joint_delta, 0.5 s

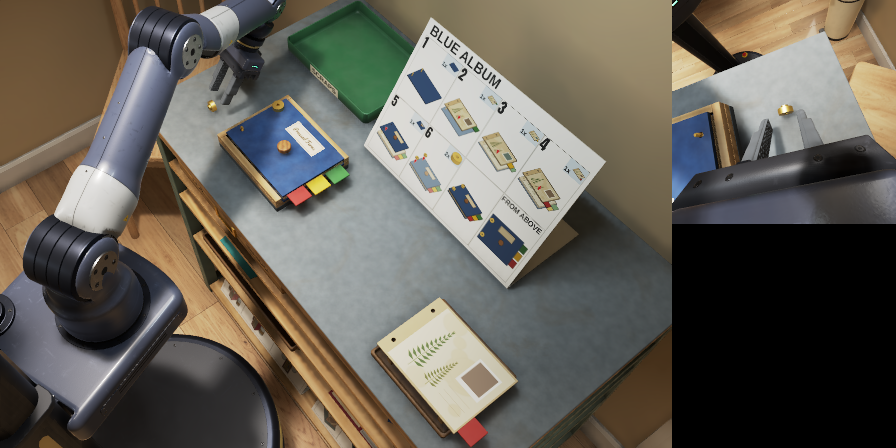R joints -7 70 42 17 99 -151, 574 127 44, -52 23 -82, 41 91 0, 38. Torso joints 518. Base. Camera -197 -645 1196, 45 29 -84, 52 -85 -1

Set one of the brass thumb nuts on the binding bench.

R494494528505472502497 B500500500
